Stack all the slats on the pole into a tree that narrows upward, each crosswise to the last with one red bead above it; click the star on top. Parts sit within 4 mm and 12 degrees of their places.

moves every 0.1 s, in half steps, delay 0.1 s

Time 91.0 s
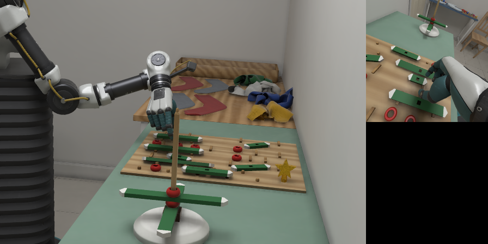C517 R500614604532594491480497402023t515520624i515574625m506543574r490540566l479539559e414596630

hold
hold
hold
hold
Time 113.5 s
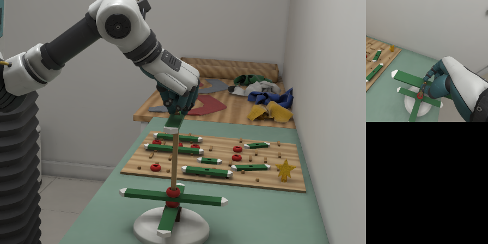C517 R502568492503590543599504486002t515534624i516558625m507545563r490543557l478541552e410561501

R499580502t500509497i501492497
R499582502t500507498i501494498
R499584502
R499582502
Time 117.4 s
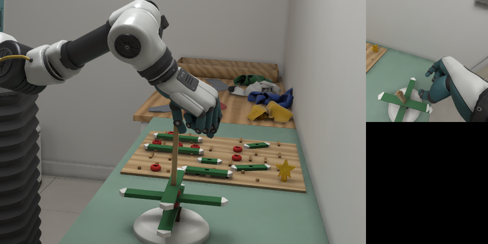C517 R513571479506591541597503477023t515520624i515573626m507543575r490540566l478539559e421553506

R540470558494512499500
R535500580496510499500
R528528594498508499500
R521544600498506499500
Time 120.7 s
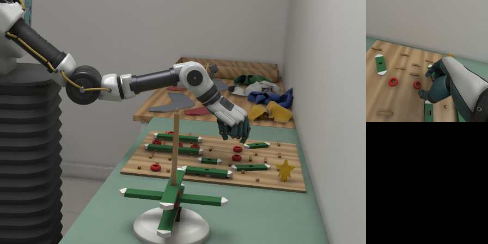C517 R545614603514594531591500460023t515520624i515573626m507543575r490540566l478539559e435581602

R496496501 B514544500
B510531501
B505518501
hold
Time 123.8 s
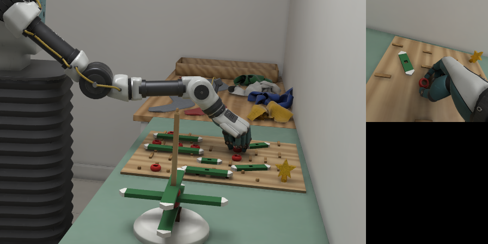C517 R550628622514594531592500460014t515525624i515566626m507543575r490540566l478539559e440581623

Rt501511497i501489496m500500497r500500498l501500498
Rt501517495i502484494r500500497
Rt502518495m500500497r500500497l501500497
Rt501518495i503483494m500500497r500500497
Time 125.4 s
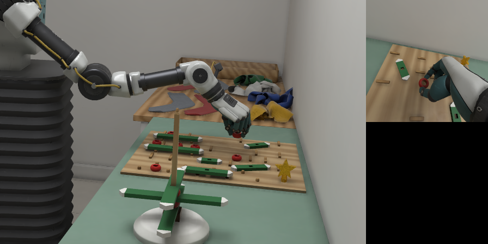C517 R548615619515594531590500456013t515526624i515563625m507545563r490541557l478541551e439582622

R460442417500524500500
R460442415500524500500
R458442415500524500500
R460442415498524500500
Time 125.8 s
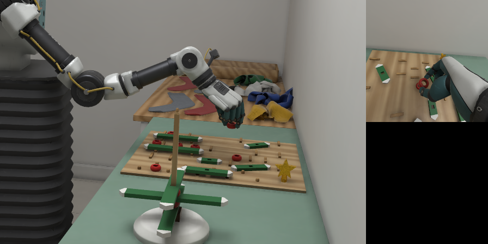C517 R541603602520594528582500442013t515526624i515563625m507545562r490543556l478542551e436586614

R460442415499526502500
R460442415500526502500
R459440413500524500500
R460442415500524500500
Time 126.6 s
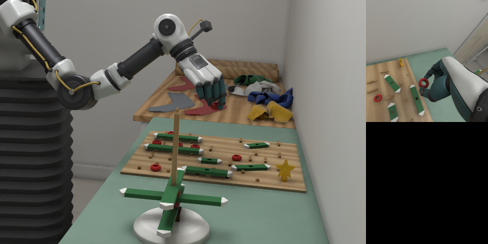C517 R525580566529594520557500418013t515526624i515563625m507545562r490543556l478542551e433583589

R460442415500526500500
R460442415500524500500t502518495i502484495
R459442413500524502500
R457446413500526502500
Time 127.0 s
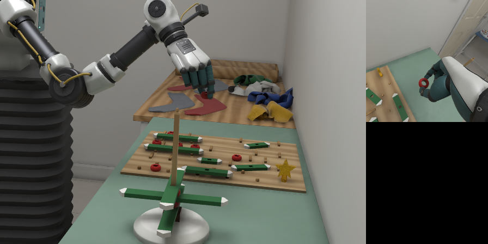C517 R518569548532594514541500409013t515526624i515563625m507545562r490543556l478542551e432577576

R457452411500526500500
R456456409498526500500
R456462408498528500500
R456470406498528500500
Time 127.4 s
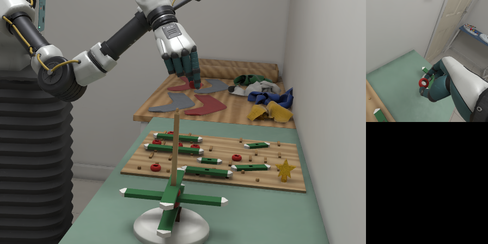C517 R509560528533594509524500403013t515526624i515564625m507545562r490543556l478542551e429569563

R455476404500528500500
R455482404500528500500
R456486408500528500500
R460492415498526499500
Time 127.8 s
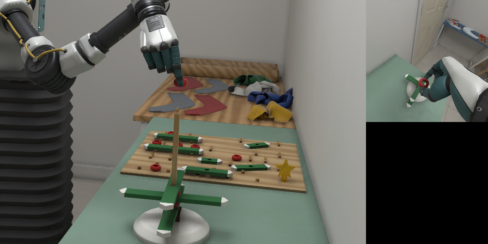C517 R501556508534594502505501400013t515526624i515564625m507545562r490543556l478542551e424561554

R468494432498520499500
R477496454498514500500
R487494478500508500500
R492496494
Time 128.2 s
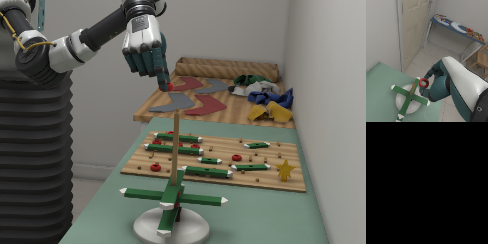C517 R494555493534594497490500401013t515526624i515564625m507545562r490543556l478542551e421557550

hold
hold
hold
R512502506
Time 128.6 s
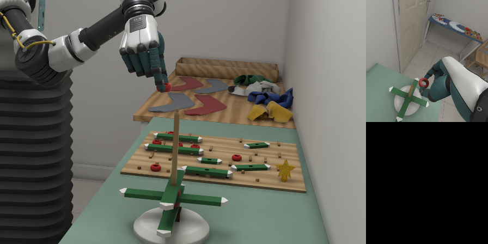C517 R494555492534594496488500401013t515526624i515564625m507545562r490543556l478542551e421556549

R524508507498500500500
R533518509
R530524507
R517528504
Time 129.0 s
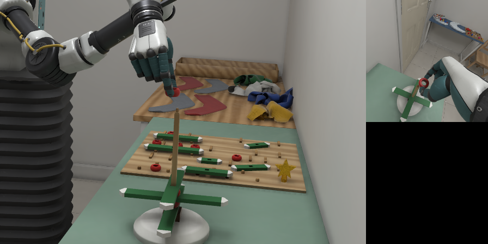C517 R499558493534594496488500401013t515526624i515564625m507545562r490543556l478542551e426557553

R504526501
R496522501
R496520501
R497518503
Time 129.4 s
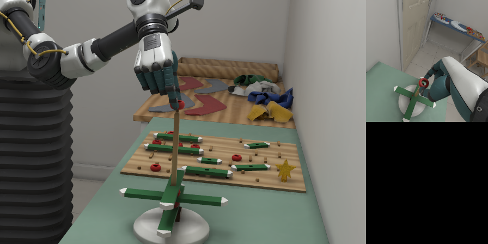C517 R501564493534594496488499401013t515526624i515564625m507545562r490543556l478542551e426559555

R499524502
R499538502
R499560502
R497574503
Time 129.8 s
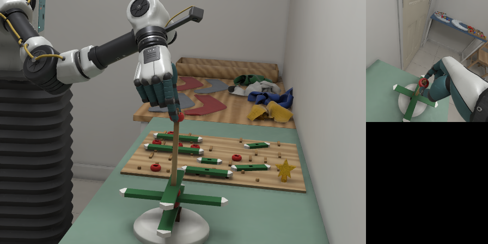C517 R501571493534594496488499401013t515526624i515564625m507545562r490543556l478542551e424562555

R497584503
R497586503
R499586502
R498580500
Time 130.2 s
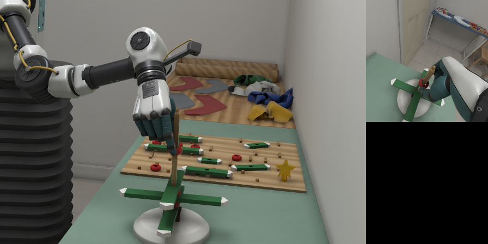C517 R501589493534594496488500401013t515526624i515564625m507545562r490543556l478542551e418569555

R499572502
R496550501
R497530503
hold
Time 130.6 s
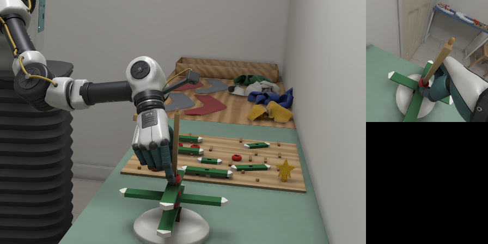C517 R501603492534594496488500401013t515526624i515564625m507545562r490543556l478542551e416574558

hold
hold
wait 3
R498496500
hold
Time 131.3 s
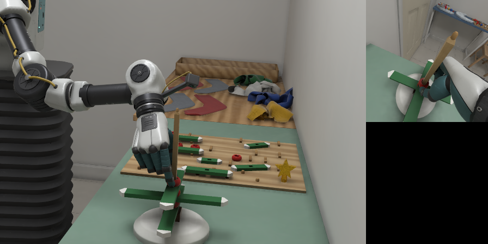C517 R501604492534594496488500401013t515526624i515564625m507545562r490543556l478542551e416574558

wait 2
Rt501509498i501491498
R499494502t501500500i500499500
Rt500498500i500502500
Rt500496500i500504500
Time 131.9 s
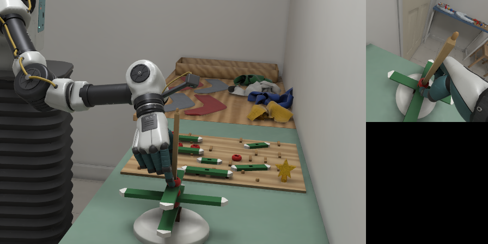C517 R501604492534594496488500401014t516526624i515565626m507545562r490543556l478542551e416574558

Rt499493500i500509500m500500502r500499502l500499501
Ri500508499m500499507r500497503l500500503
Rt500499500i500505499m500498508r500498506l500499503
Ri500501500m500499507r500499504l501498506
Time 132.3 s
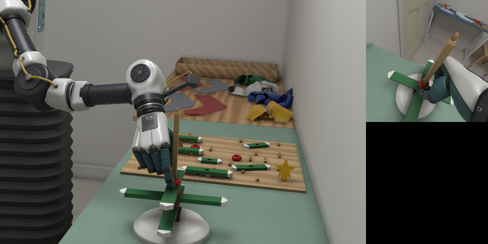C517 R501604492534594496488500401024t515519624i515572626m507544565r490541558l478541552e417574558

Rm499500505
Rr500500502l500500503
Rr500500502l500500502
Rm500500501r500500502
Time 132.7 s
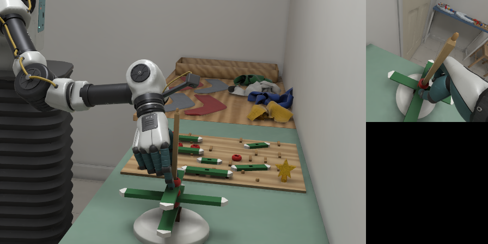C517 R501604492534594496488500401023t515520624i515574626m506543573r490540563l478540558e417574558

R495488503r500500502
R490478502r500500502
R476464503m500501501r500500502
R456454506
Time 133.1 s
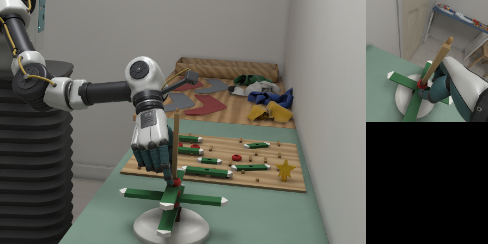C517 R500602492534594495488499401023t515521624i515574626m506543574r490540565l478539559e416574557

R449452512
R456460523
R476472540502502500500
R498486564502506501500
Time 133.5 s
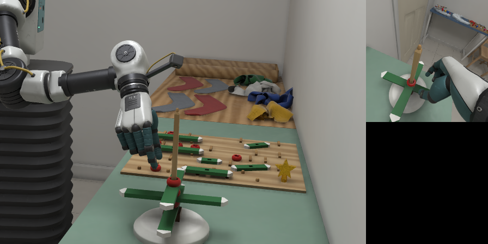C517 R491594495534594495488499401023t515521624i515574626m506544574r490540566l478539559e404570549

R517502584500508502500
R526514597500508500500
R528522602500510500500
R528528602500510500500
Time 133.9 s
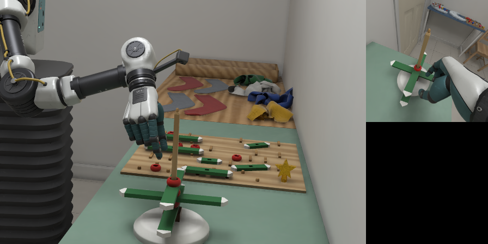C517 R495595512534594494483500402023t515521624i515574626m506544574r490540566l478539559e407577556

R528532604500510502500
R525536601500510502500
R525536601500508500500
R525538601502508500500
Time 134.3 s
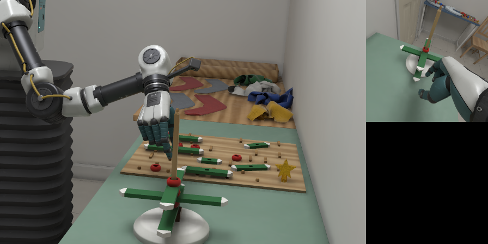C517 R500602533532594491475500403023t515521624i515574626m506544574r490540566l478539559e418588575

R526536597502508500500
R525534591500510500500
R520528576500508500500
R512518553
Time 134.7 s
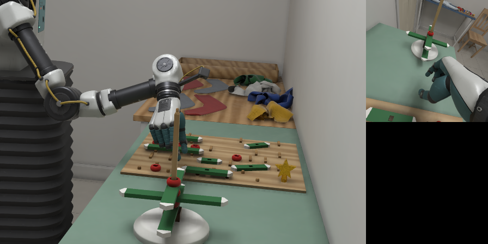C517 R506610552532594490469500405023t515521624i515574626m506544574r490540566l478539559e424593594

R505510530500502500500
hold
R499498504
hold
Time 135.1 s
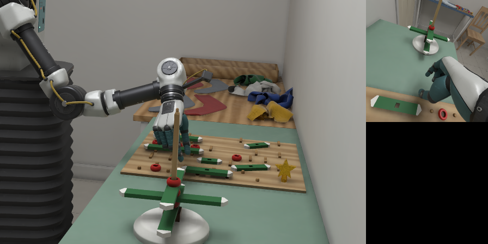C517 R507613557531594489468500405023t515521624i515574626m506544574r490540566l478539559e425593601

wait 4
R498498500
hold
hold
R499496502
hold
B498503502
B493511509
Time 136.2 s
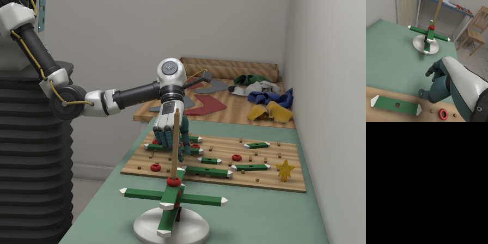C517 R507613557531594490468500405023t515521624i515574626m506544574r490540566l478539559e425593601

B485522519
B477533528
B472540534
B470543536
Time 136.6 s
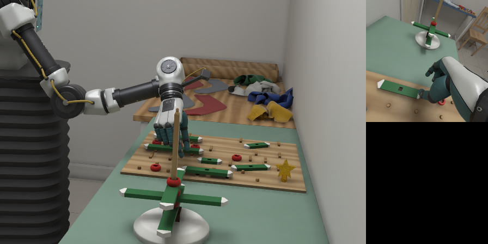C517 R507613571532595491473500404023t515521624i515574626m506544574r490540566l478539559e422594612

B471541536
B474536531
B481527524
B489516514
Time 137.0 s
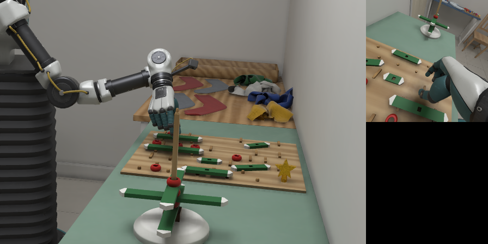C517 R501612602533594494482500402023t515521624i515574626m506544574r490540566l478539559e414593633

hold
hold
hold
hold
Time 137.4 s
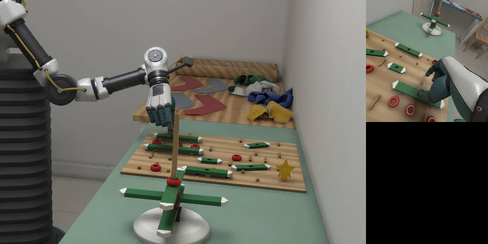C517 R500613609533594495485500401023t515521624i515574626m506544574r490540566l478539559e412593638

hold
hold
hold
hold
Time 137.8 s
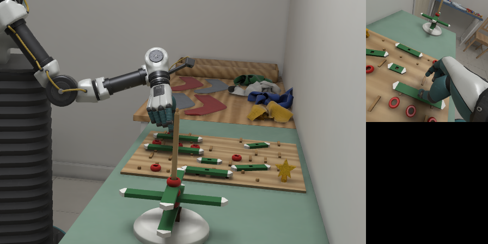C517 R500613609533594495485500401023t515521624i515574626m506544574r490540566l478539559e412593638

hold
hold
R499502513i500499500
R501510522t500505500i501494499m500500499r500500499
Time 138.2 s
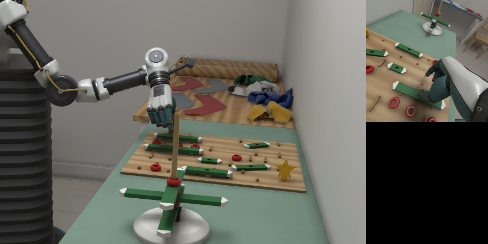C517 R500613608533594495485500401023t515521624i515574626m506544574r490540566l478539559e412593638

R502524528t499500500i500498500m500499500r499500500
R502534524t500506499i500493499m500500499r500500499
R499540515t500499500i500501500m500500501r500500501
R497538505501500498500i500501500
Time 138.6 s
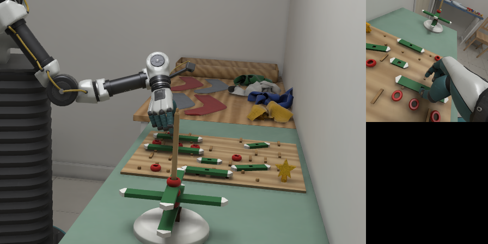C517 R501618613533594495485500401018t515523624i515570625m506543574r490540566l478539559e411594642

R496530501
R499520502
R499508502
R499500502
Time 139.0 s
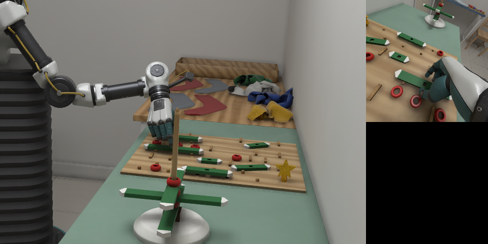C517 R501625614533594496485501401020t515522624i515571625m506543575r490540566l478539559e409595642

hold
hold
Rt500504500i500496500
hold
Rt500504500i500495500
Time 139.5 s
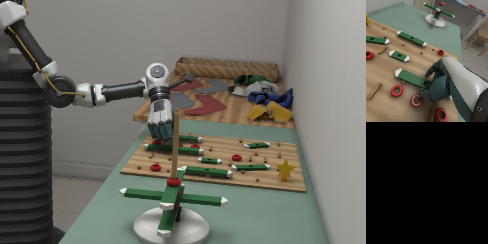C517 R501626614533594496485501401017t515524624i516569625m506543575r490540566l478539559e409595642

Rt500504500i500495500
Ri500495500
Rt500503500i500495500
Rt500504500i500495500
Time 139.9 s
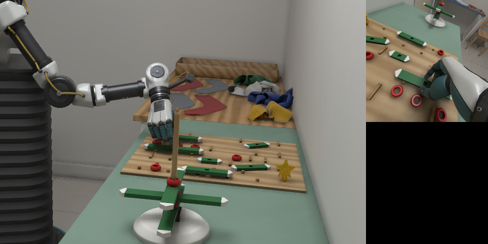C517 R501625614533594496485501401010t515529624i516564626m506543575r490540566l478539559e409595642

Ri500495500
Rt500502500i500496499m500500499r500500499
Rt500507498i501491497m500500497r500500497l501500498
Rt500509498i501490497
